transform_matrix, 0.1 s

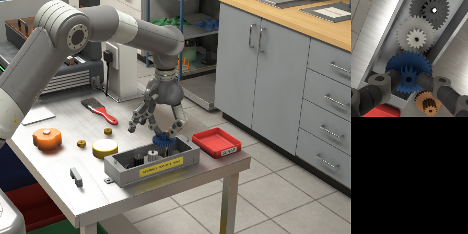R 681 105 106, 0 0 -100, -39 92 0, 20, tips 0 -24 175, 30 96 176, 0 19 177, -30 97 175. Camera -233 -1142 919, 55 71 -44, 80 -60 2
matrix: -0.921 -0.389 0.003 0.681 -0.389 0.921 0.004 0.105 -0.004 0.003 -1.000 0.106; gripper: 0.020; thumb: 0.000 -0.024 0.175; index: 0.030 0.096 0.176; middle: 0.000 0.019 0.177; ring: -0.030 0.097 0.175

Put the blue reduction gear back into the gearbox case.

matrix: -0.920 -0.391 0.001 0.681 -0.391 0.920 0.002 0.093 -0.002 0.002 -1.000 0.098; gripper: 0.005; thumb: 0.000 -0.016 0.173; index: 0.030 0.095 0.176; middle: 0.000 0.007 0.173; ring: -0.030 0.096 0.176
